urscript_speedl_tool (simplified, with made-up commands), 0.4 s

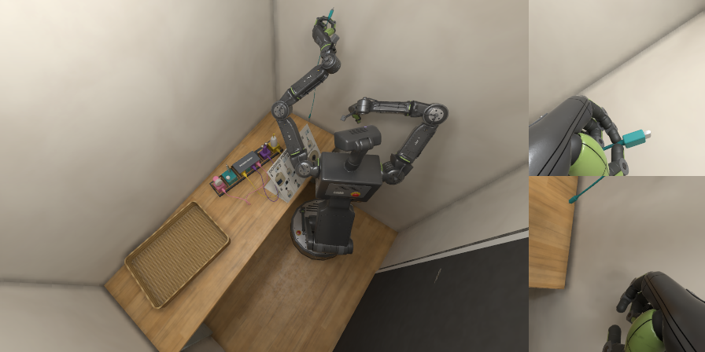R 453 1110 909, 38 93 -3, -27 14 95, 9, tips 17 30 106, 18 64 108, 6 44 74, -10 40 66, -22 39 60. L 240 634 1087, 49 -19 85, 87 11 -48, 0, tips 18 -37 106, 19 -51 108, 6 -45 63, -10 -43 56, -22 -42 51. Base. Camera 1449, -6 89 45, 100 7 0

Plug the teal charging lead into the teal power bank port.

right: speedl(in_tool([0.001, 0.000, 0.000, 0.00, 0.00, 0.00]), a=5)
right: rq_move(231)
right: set_thumb([0.000, 0.000, 0.000])
right: set_index([0.000, 0.000, 0.000])
right: set_middle([0.000, 0.000, 0.000])
right: set_ring([0.000, 0.000, 0.000])
right: set_little([0.000, 0.000, 0.000])
left: speedl(in_tool([0.166, -0.047, 0.005, -0.33, 0.43, -0.41]), a=5)
left: rq_move(255)
left: set_thumb([0.000, 0.000, 0.000])
left: set_index([0.000, 0.000, 0.000])
left: set_middle([0.000, 0.000, 0.000])
left: set_ring([0.000, 0.000, 0.000])
left: set_little([0.000, 0.000, 0.000])
set_base([0.000, 0.000, 0.000])
